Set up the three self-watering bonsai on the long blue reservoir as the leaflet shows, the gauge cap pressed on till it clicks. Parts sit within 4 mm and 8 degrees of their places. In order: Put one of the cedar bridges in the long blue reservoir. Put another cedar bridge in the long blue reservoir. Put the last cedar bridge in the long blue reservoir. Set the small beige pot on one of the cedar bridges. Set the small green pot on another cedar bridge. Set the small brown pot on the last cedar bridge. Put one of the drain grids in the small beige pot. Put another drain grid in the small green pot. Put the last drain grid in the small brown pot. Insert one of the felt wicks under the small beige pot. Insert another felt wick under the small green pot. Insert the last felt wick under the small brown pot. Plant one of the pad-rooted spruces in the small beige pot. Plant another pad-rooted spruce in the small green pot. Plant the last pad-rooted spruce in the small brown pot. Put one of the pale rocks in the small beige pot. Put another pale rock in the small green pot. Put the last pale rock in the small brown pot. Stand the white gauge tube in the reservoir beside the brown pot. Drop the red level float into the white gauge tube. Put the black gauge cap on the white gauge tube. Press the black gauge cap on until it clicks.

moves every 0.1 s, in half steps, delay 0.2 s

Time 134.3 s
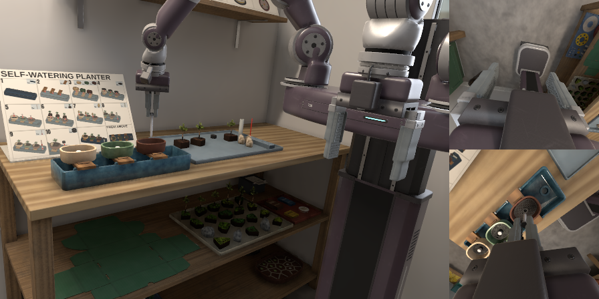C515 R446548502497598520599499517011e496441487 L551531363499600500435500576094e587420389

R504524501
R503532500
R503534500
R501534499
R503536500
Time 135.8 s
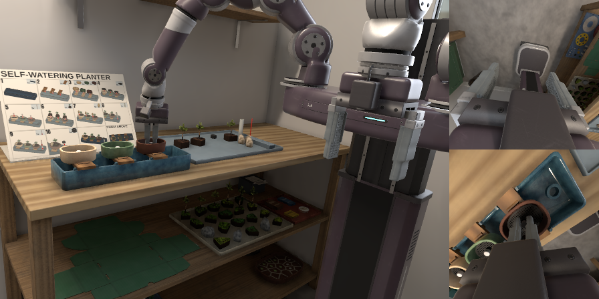C515 R446572502497598520598500518011e488458487 L551531363499600500435500576094e587420389

hold
R503498500500500500511
hold
hold
hold
R503482500
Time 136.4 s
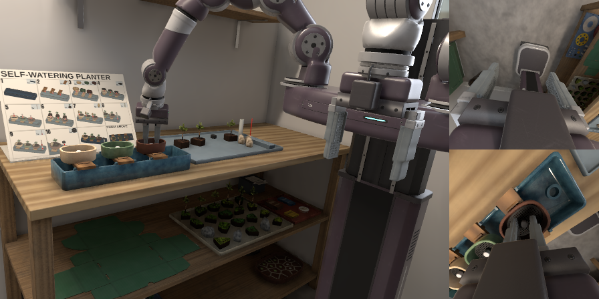C515 R447572502497598520598500518022e488458488 L551531363499600500435500576094e587420389

R503458500
R506442511500490500539
R511440531497472497500
R516456557494450494500
R521482584493430493500
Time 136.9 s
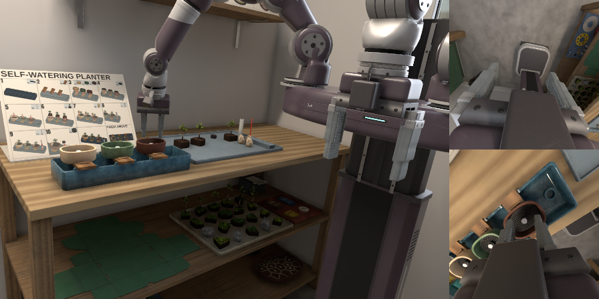C515 R447561505495598518596499527062e492449490 L551531363499600500435500576094e587420389

R522500599492416494500
R523504603492410494500
R525502605494408497500
R526502603496406501500
R526500603496406504500
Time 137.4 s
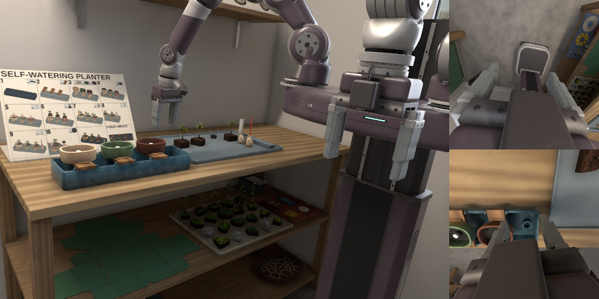C515 R453560529492599506557500582061e496446506 L551531363499600500435500576094e587420389

R526500603497408506500
R526502603500408508500
R525502605500408511500
R520502592500418511500
R516502571503436511500
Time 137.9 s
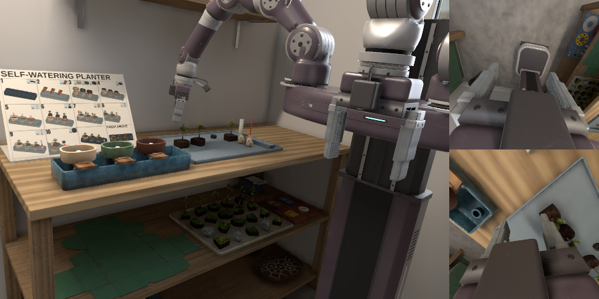C515 R460561561486599491464504593061e505456531 L551531363499600500435500576094e587421389

R512500544503460509500
R507498516501482504500
hold
hold
R501498499
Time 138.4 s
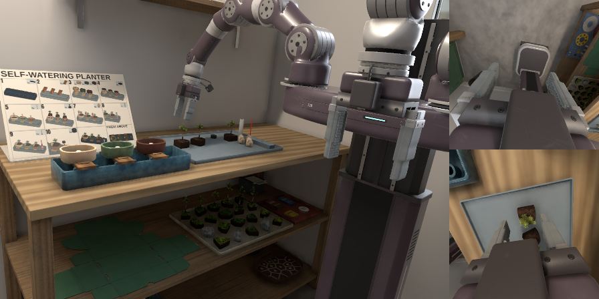C515 R463561572484598486436500576061e508462538 L551531363499600500435500576094e587421389

R500504500
R497516503501502499500
R497530503
R500546500
R501554499
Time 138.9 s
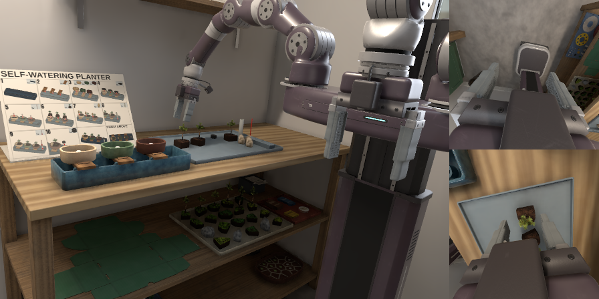C515 R462564572484598487436500577061e507463538 L551531363499600500435500576094e587421389

R501556499
R501556499
R501554499
R501544499
R503526500
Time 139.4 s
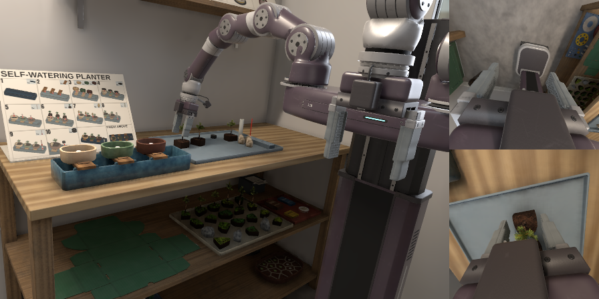C515 R462580572485598487436501577061e505475540 L551531363499600500435500576094e587420389

R503510500
R501502499
hold
hold
R503498500500500500497
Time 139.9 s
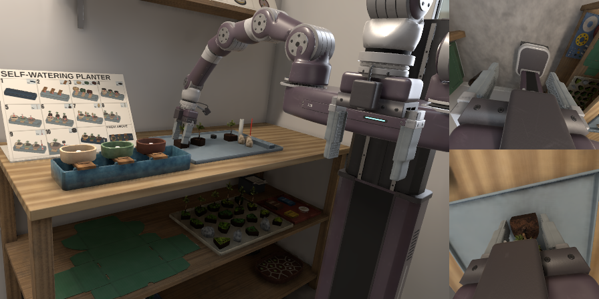C515 R462585572484598487436500577061e505482541 L551531363499600500435500576094e587421389

hold
R501496499
R501496499500500500497
hold
R501498499500500500497
hold
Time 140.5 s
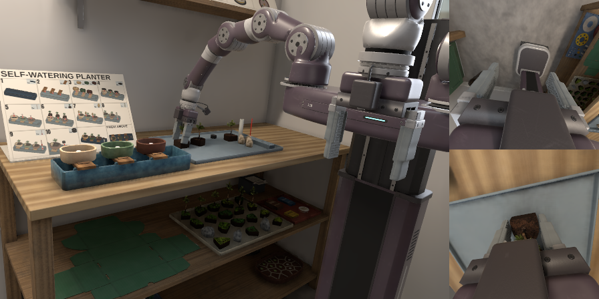C515 R462585572484598487436500577055e505482541 L551531363499600500435500576094e587421389

R501498499501500501497
hold
hold
hold
hold
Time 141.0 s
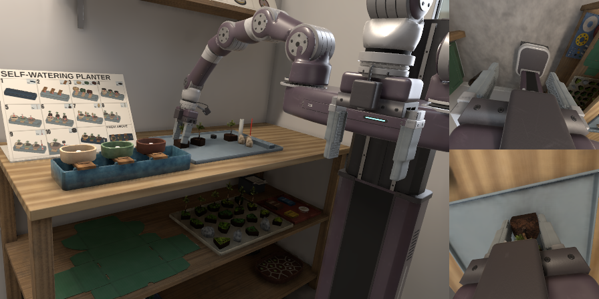C515 R462585572484598487436500577053e505481541 L551531363499600500435500576094e587421389

R501474499
R500450497
R492438480
R482438459
R467452435
R457468413
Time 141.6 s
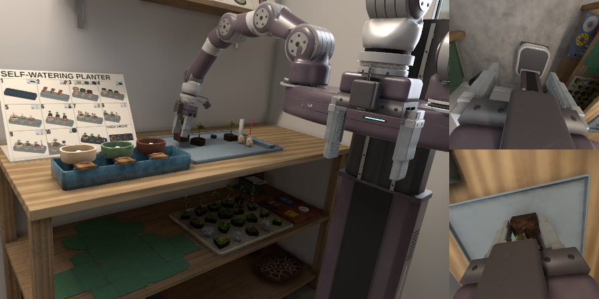C515 R460575569484598488436499577053e504470537 L551531363499600500435500576094e587421389

R450474403499500501500
R447474398
R449474396497498503500
R449474396
R447472398
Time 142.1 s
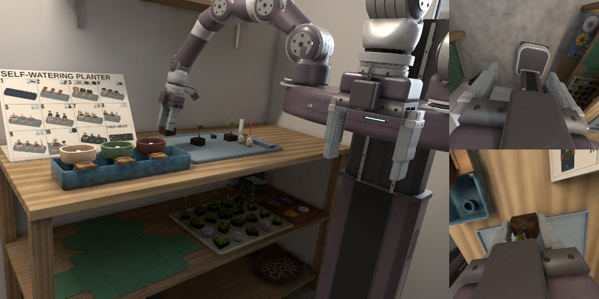C515 R448568548483598488437499577053e497461525 L551531363499600500435500576094e587420389

R446472396500500503500
R447474398
R447472398497500503500
R447472398
R446474396499498504500
